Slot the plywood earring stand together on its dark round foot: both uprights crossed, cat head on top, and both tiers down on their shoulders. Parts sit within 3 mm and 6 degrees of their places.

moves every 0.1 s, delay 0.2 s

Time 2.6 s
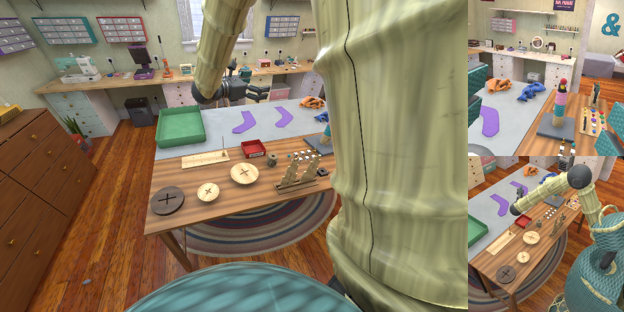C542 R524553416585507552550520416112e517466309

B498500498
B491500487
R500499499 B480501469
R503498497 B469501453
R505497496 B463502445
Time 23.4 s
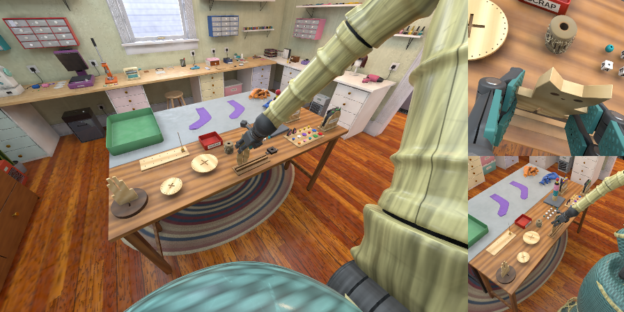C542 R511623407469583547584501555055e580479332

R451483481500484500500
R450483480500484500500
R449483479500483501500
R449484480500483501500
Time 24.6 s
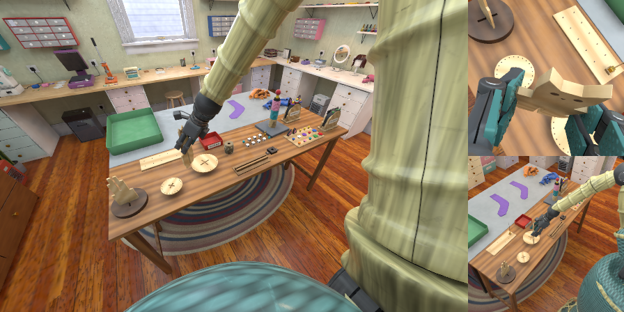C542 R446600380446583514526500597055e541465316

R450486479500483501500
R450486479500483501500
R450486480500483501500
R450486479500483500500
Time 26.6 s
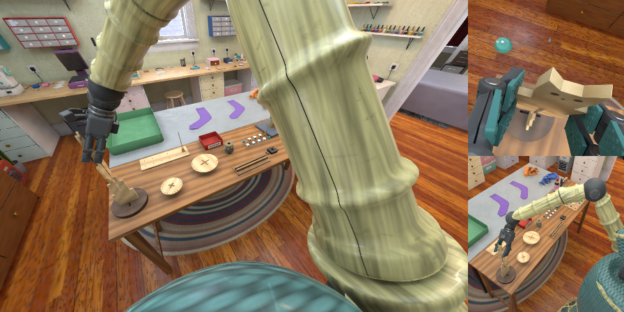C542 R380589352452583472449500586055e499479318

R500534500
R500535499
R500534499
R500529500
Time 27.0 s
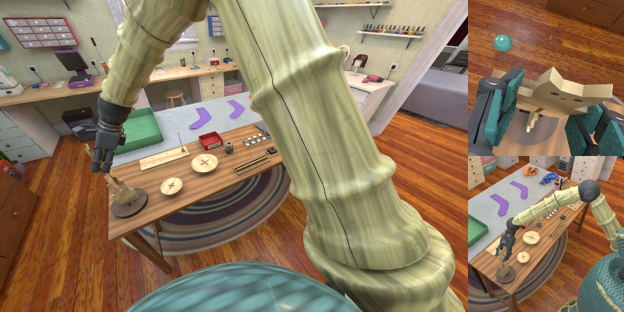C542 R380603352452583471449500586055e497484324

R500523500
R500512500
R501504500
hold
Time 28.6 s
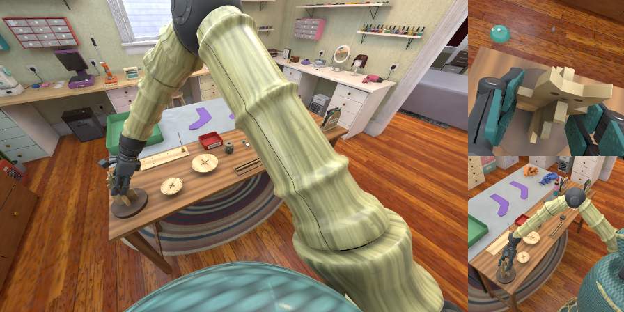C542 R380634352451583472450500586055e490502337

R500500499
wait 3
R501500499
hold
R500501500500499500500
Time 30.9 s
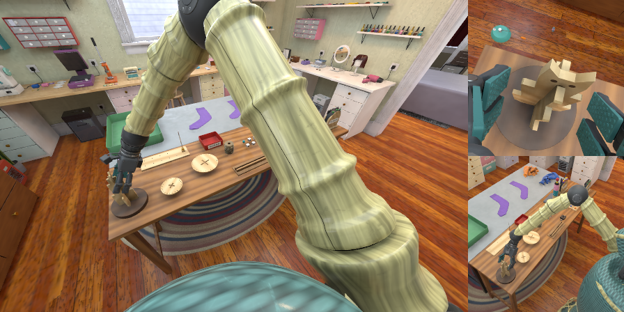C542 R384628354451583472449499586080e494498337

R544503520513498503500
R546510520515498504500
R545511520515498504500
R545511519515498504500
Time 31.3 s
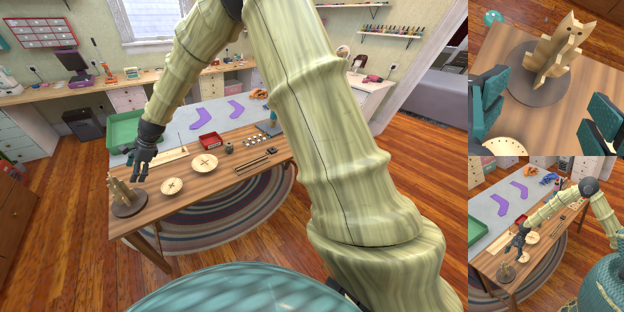C542 R401622362448584482448486584080e510490338

R545511519515498505500
R545511520515498505500
R546512520515498504500
R545512520516498504500
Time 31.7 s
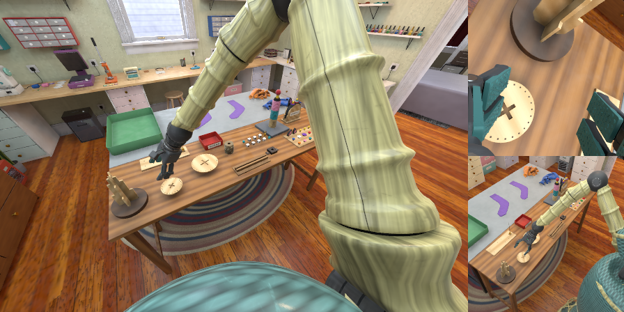C542 R421627371442581500447463576080e532490346

R544511519515499504500
R545511519515499504500
R546511520515498505500e559527513
R546511520515498505500e561530510
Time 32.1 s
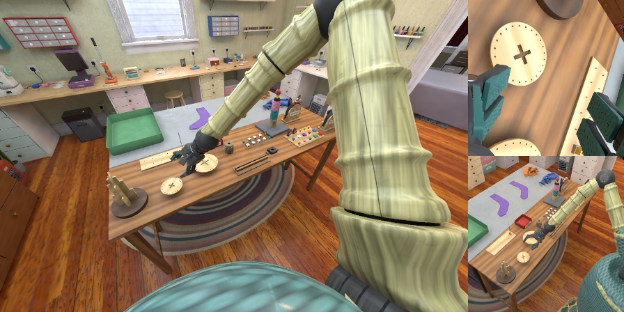C542 R441632380436575517449442564080e556498354

R545511519515498504500e563535508
R545510520516498504500e564538504
R544512520515498505500e564542500
R543514520515499505500e563547497
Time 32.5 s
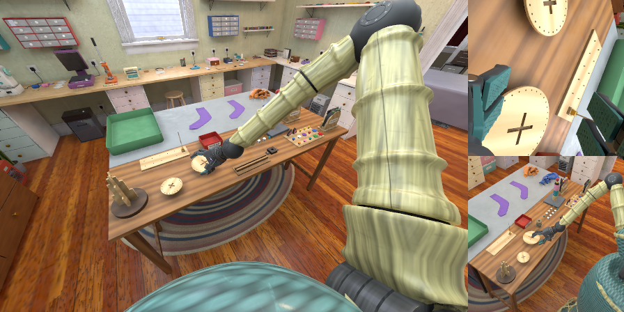C542 R461637389430565531452426547080e583511359

R535516518513499504500
R517519514508499503500
R502518509
R497510504501500500500
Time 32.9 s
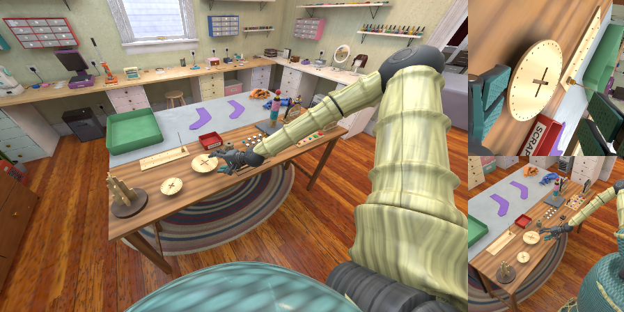C542 R480643398426552542456414528080e609531358

R498502500
hold
hold
hold
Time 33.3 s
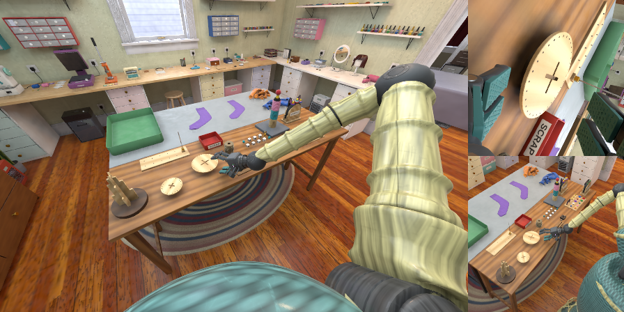C542 R480648400425550543457413525080e611538360

hold
R498499500
hold
hold
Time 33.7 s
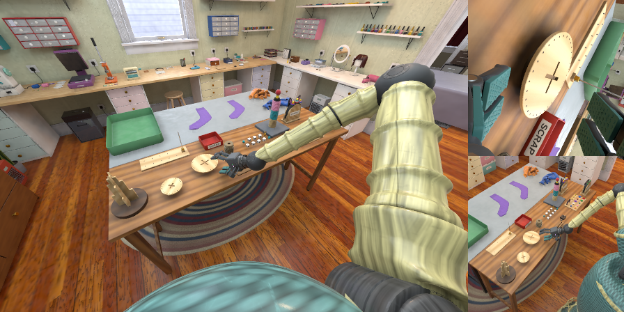C542 R480648400425550543457413525080e611538360

hold
R500499500500500500460
R500499500500500500460
R499500500500500500460
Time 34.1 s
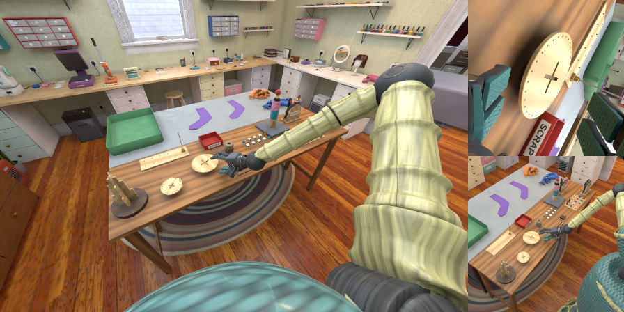C542 R480648400425550543457413525080e611538360

R499500499500500500469
hold
hold
R500501500
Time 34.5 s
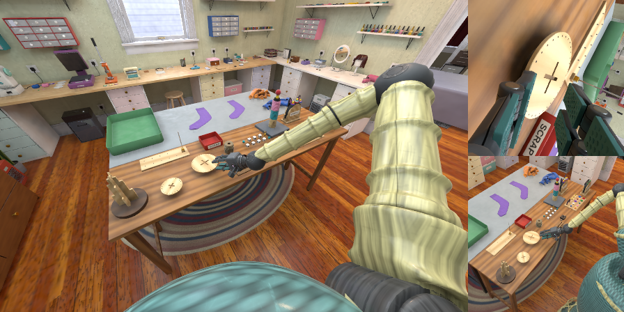C542 R480648400425550543457413525026e611538360

R496512503
R490526506500500499500
R485528509
R483519509
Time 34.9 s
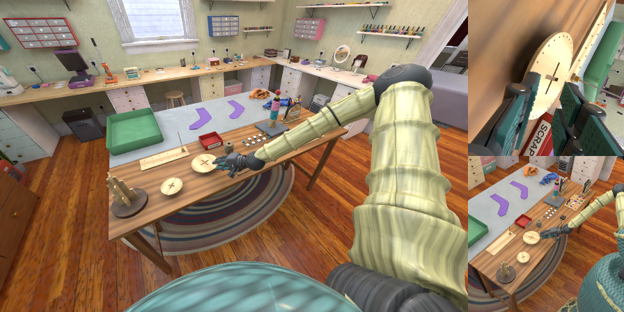C542 R479650401425550543457413525024e610540361

R488508505
R495502502500501500500
R499499500
hold
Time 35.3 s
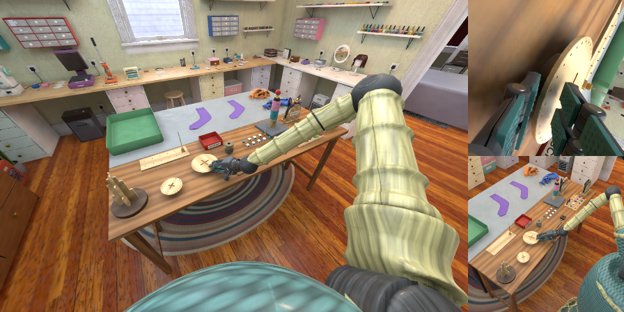C542 R473659404425550543456414525024e602546367

hold
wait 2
R501499500
hold
hold
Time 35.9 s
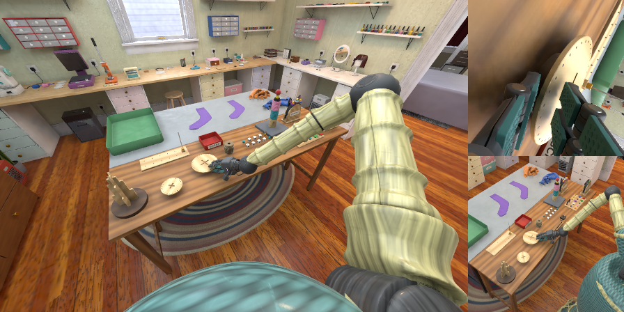C542 R473659404426550544457414525024e601545367

hold
R500500500500500500476
hold
hold
hold
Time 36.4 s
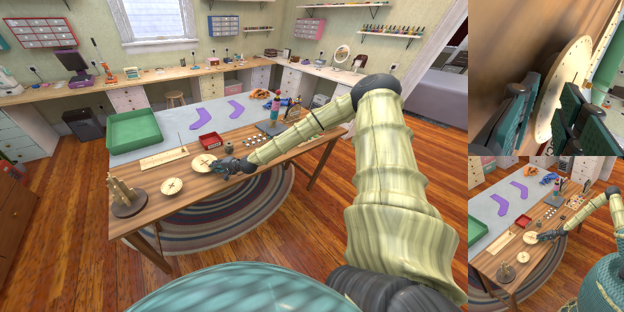C542 R473659405425550544457414525022e602545367

R499501499501500501500
R499497499503500506500
R500494499505499510500
R501492499508499514500
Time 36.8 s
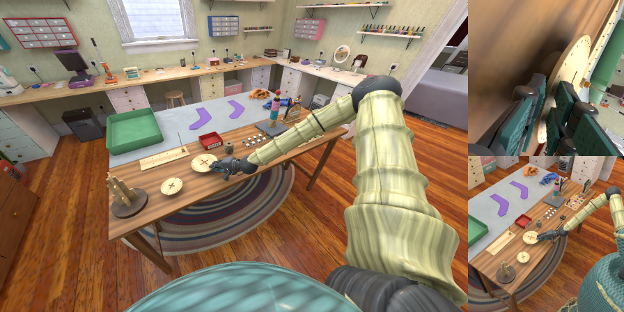C542 R473658405425548545458412524013e603547367

R502489499509500516500
R502483499510500516500
R498476496510500515500
R488469489509500512500
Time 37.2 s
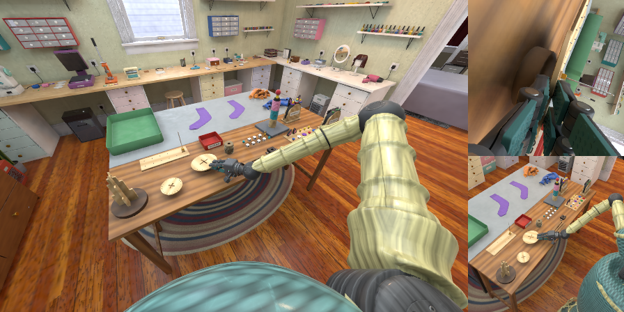C542 R473655404417528548476404514007e617566363

R477467481508501508500
R468469475506503503500
R462473471504503498500
R460474469503503497500
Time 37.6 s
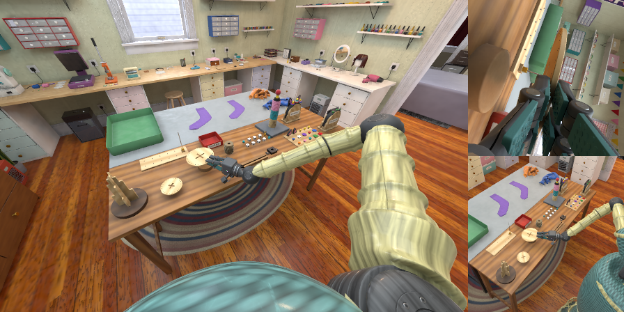C542 R468642400414506551493400501006e619573362

R461474470503503497500
R461474470503503496500
R461474470504503496500
R461474470504503497500
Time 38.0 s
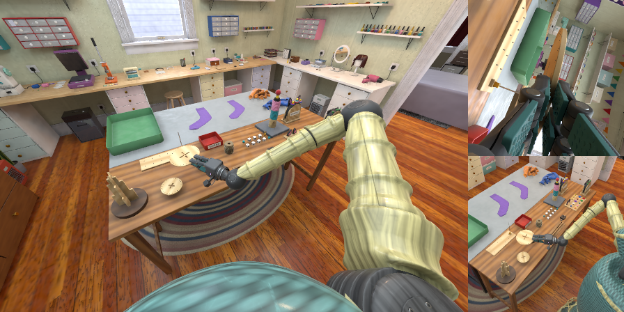C542 R452631387417506556490401496006e601564371

R461474470503503497500
R461474470503503497500
R461474469504503497500
R461474470504503497500
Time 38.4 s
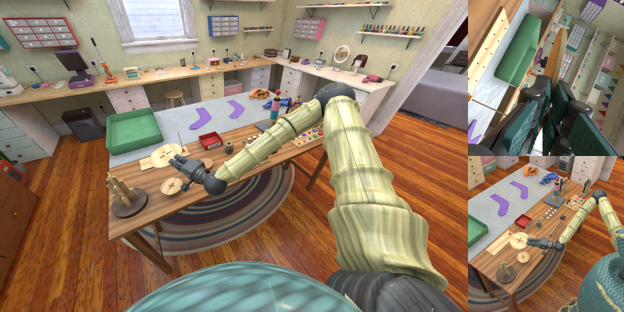C542 R435619374420508560484402492006e578553376

R461474470503503497500
R461473470503503497500
R461476469504503496500e443481491
R460482468505504496500
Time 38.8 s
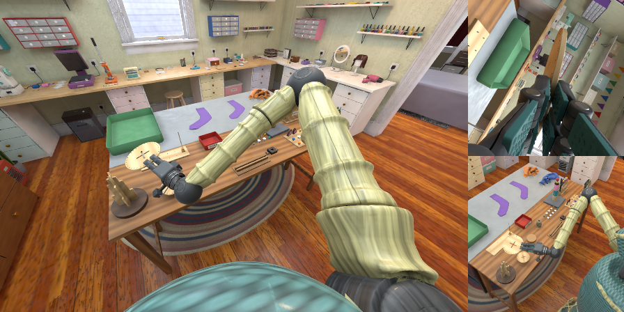C542 R418608360424509564479403488006e552542376

R460493467505505496500
R462510468505505495500
R469523472505505494500
R481527481504503496500
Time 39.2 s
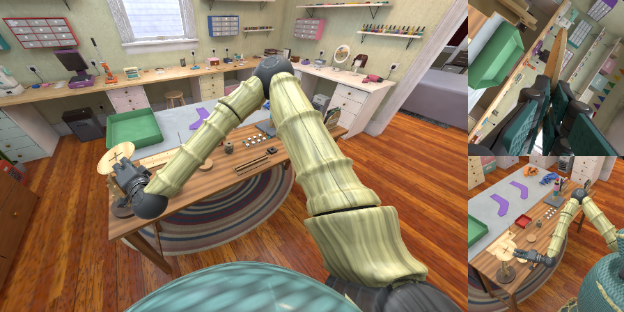C542 R400600346429509569471406483006e524536371

R491522491
R498512497501500500500
hold
R500499500500500500500
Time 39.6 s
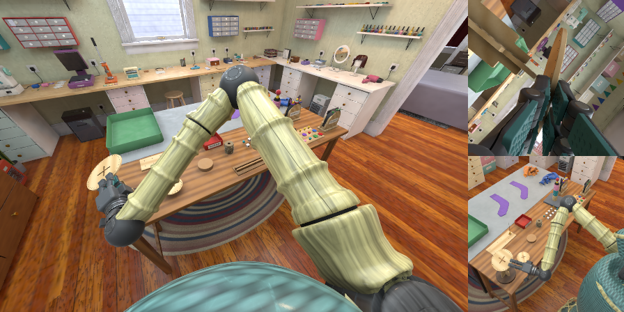C542 R391610338433510573465409480006e504541366

R500499500
hold
R501502499
R501503499
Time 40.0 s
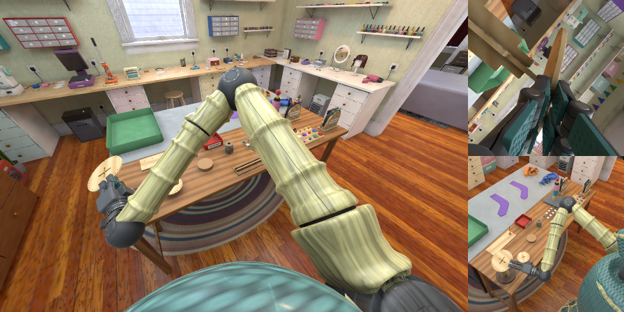C542 R391611337433510574465409480006e503542366

R501503500
R501502501
R502501501
R503501501499500502500
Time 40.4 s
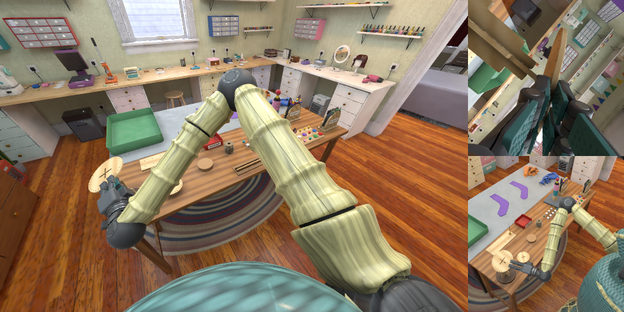C542 R391612337433510573465409480006e503542366

R503502502495500508500
R502503502492500514500
R501504501491500516500
R500504500491500516500
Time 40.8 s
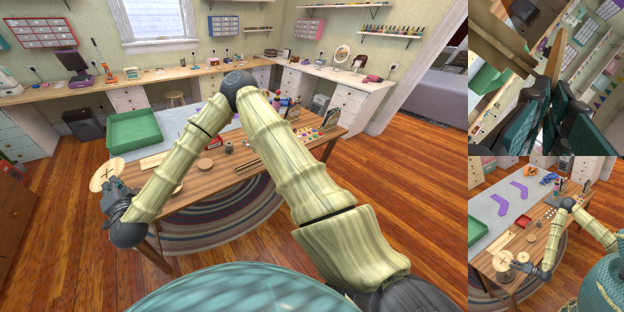C542 R392613338432509573469406483006e504545368

R500504499492500514500
R500505499493500513500
R499502500493500507500
R499498500491500499500
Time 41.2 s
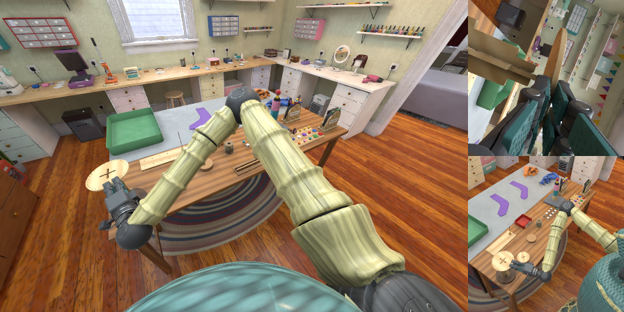C542 R392615338431503573492400496006e508557372

R499495500489500494500
R499495501489500493500
R498496503489500493500e512498503
R498496503489500494500
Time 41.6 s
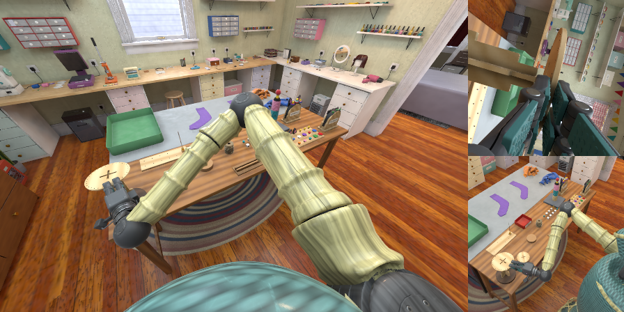C542 R392615338432512572494401510006e511560374

R499496503489500494500
R499496502490500494500
R498496502491500495500
R499498501494500497500
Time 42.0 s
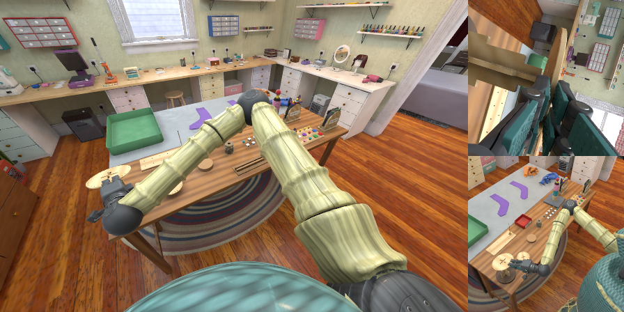C542 R391613340434531569484405527006e516559375

R500500500
R501501498
R502501497
R502502497503500502500
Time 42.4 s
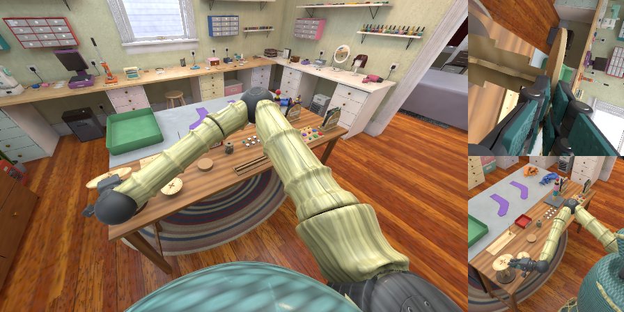C542 R391612340436540565479409536006e519557375

R501504498506500503500
R501505498507500504500
R501505498507500504500
R501504497506500504500
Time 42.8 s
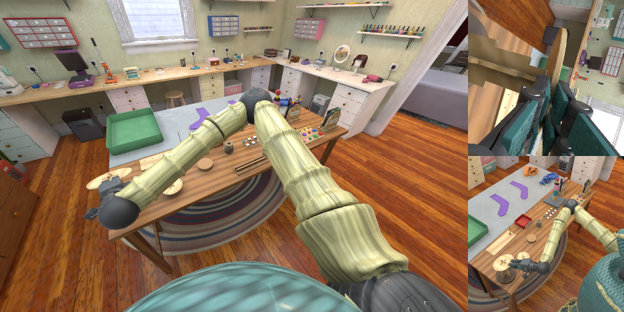C542 R391614339435536567481407532006e517558375

R501504498506500504500
R500505498506500504500
R500505499507500503500
R500504499507500503500
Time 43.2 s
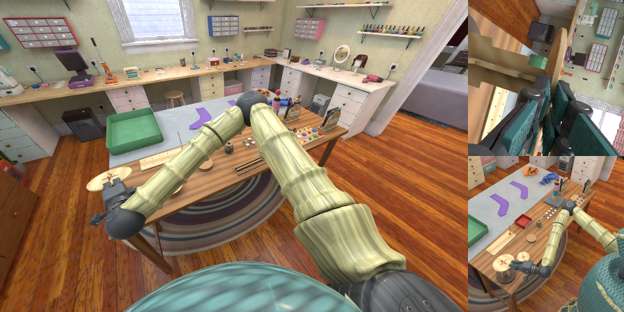C542 R392616338433525570487403523006e515560375

R500504499506500504500
R500505499505500504500
R500505500506500503500
R500505500506500503500
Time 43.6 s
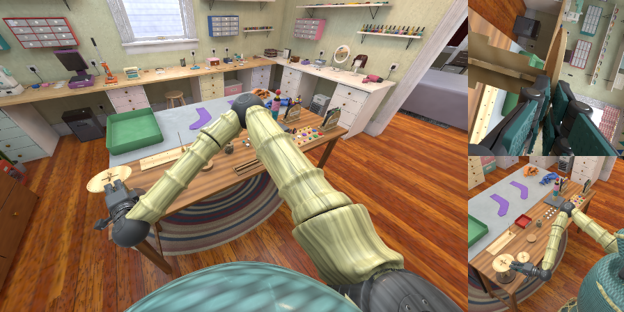C542 R392618338432515572492401513006e511562374

R500505500505500503500
R500505500505500503500
R500505500505500503500
R500505500
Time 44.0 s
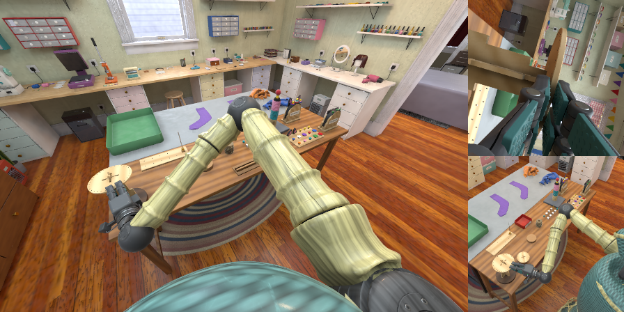C542 R392620338431506572497400505006e508564373

R500506500
R500506500
R500505500
R500505500
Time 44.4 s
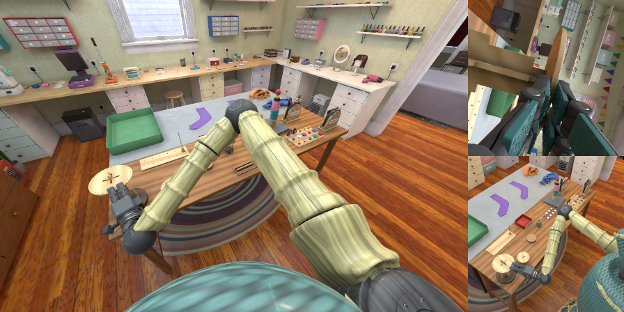C542 R392623338431501573500400501006e507566372

R500505500
R500505500
R500505499
R500506499
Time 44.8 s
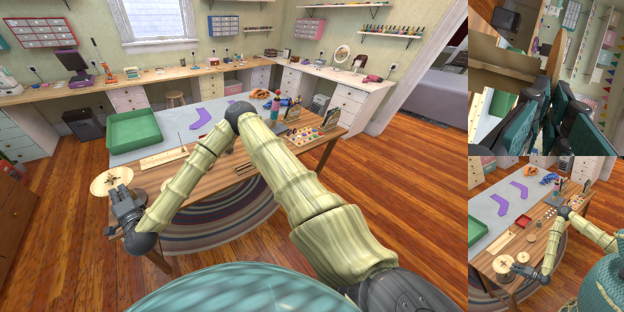C542 R392625338431501573500400501006e506568372

R500506500
R500506500
R500504500
hold
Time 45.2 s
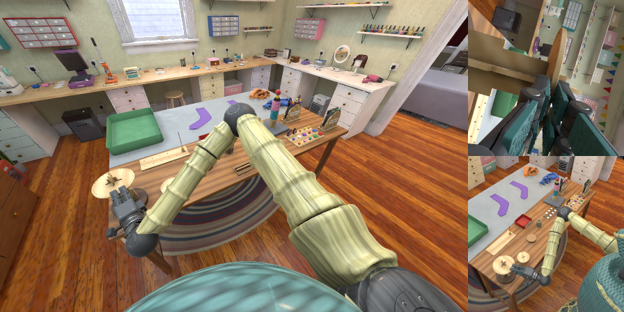C542 R392628338431501573500400501006e505569372

hold
R500511499501500500500
R500522499
R500528500
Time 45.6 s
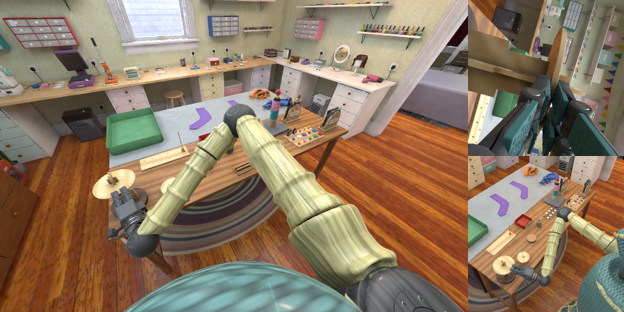C542 R392629338431501573500400501006e505570372

R500527500
R501522500
R500515500
R500508500500500500500
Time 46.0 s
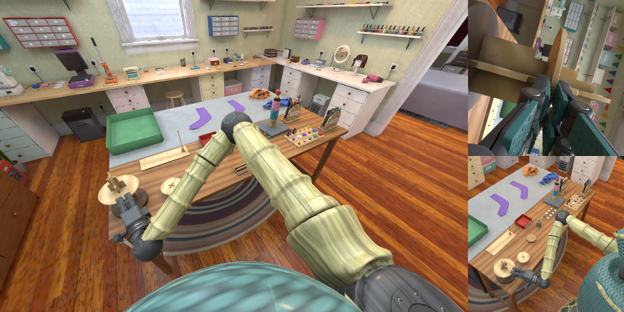C542 R392640338431500573500400500006e502577371

hold
hold
R500500500500500500540
R500500499500500500540
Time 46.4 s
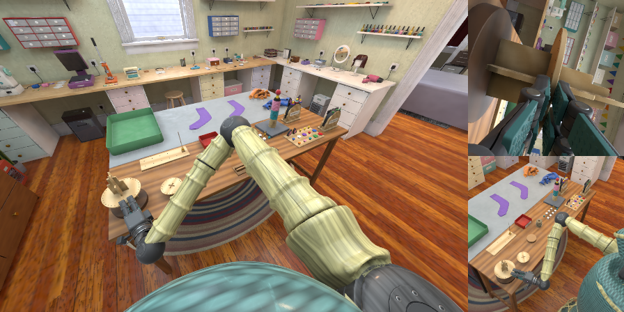C542 R392644338431500573500400499006e502580371

R500500499500500500540
R500499500500500500540
R500500500500500500540
R500500500500500500540
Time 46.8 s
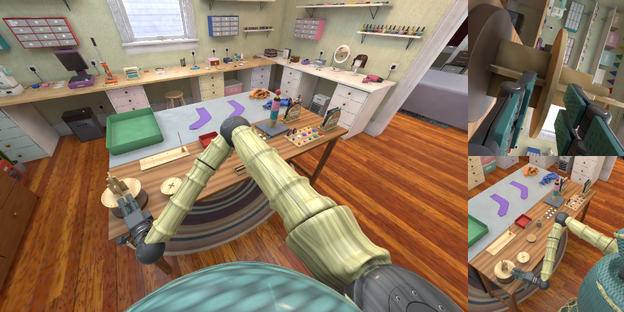C542 R392644338431500573500400500043e502580371

R500500500500500500539
hold
hold
hold
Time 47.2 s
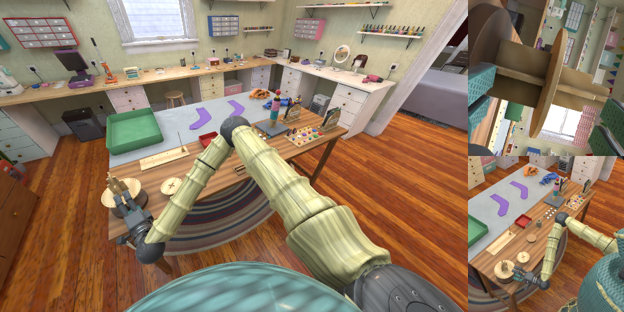C542 R392644338431500573500400500109e502580371

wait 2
R502500497
R512499488499501500500
R522498481497501500500
R526494488492503501500
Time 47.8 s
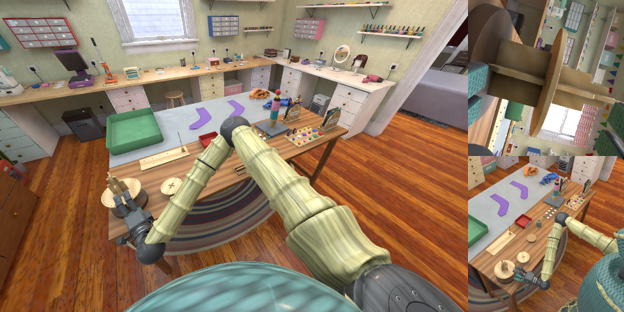C542 R393644337431500573500400500112e502580371

R526490500486505502500
R524488508482506502500
R522487511482506502500
R520487511482506501500e539507510
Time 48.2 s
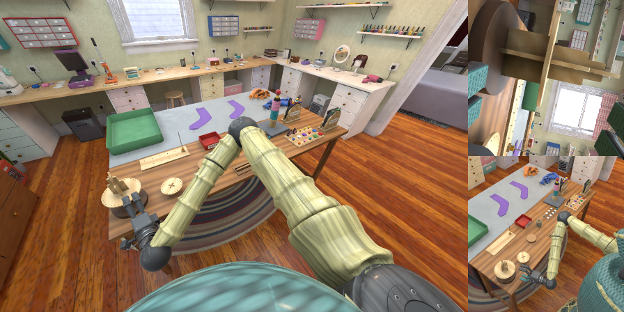C542 R404641333435511575502401516112e509583374

R519488510482506501500
R519490511482506502500
R518491512482506502500
R517493512483506502500
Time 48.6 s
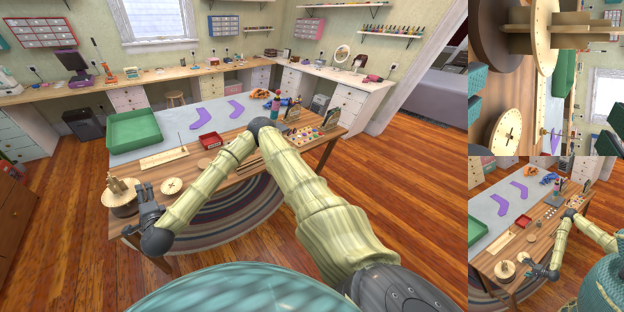C542 R413635338442531575506410543112e526585378

R516495513483506502500
R514498514482505502500
R512500515482505501500
R511503516482506501500
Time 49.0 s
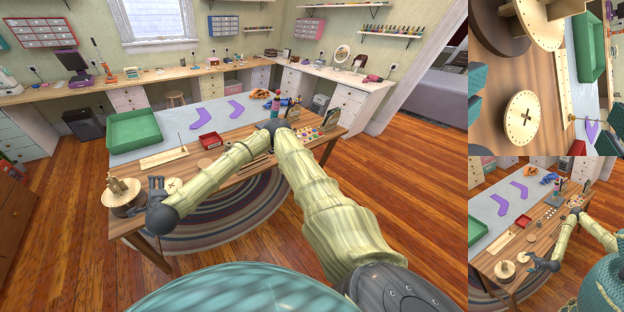C542 R421633344447550569513425564112e541588380

R509505516482506502500
R508508517482506502500e527514497
R507510517482506501500
R505513518482505501500
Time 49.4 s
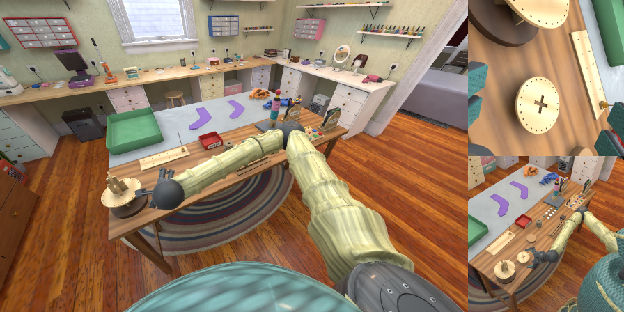C542 R425634351451566557522446581112e555591380

R504514519482505502500
R504514519482506502500
R503515519482506502500
R503515519482506502500e517514495
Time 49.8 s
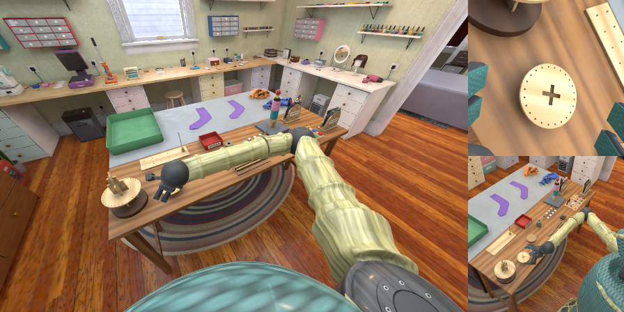C542 R428640359454579541530471591112e566597379

R502515518483505501500e514516495
R499517516488504501500
R496518511493502501500
R496511505497501500500
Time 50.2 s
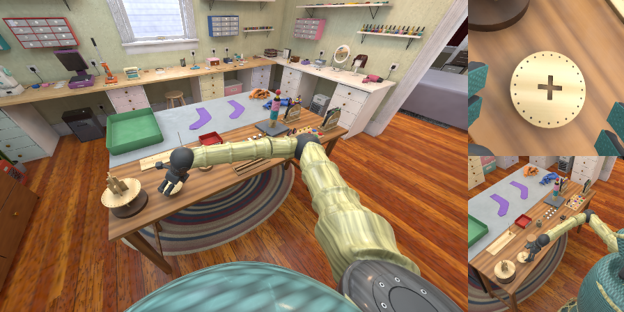C542 R429647368455586523538496592112e572603377

hold
R500500499500500500500
hold
R499502500
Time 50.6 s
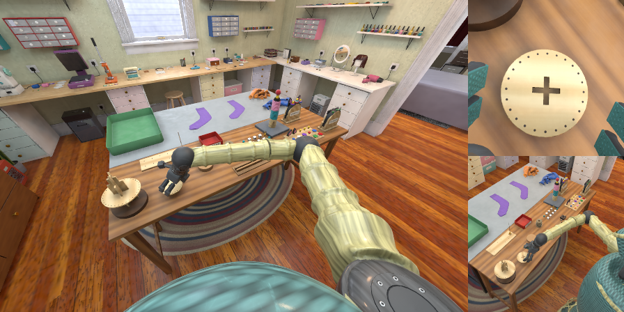C542 R428651370455587519540500592112e573606376

R493513503
R487525506
R486526506e489516498
R490519504
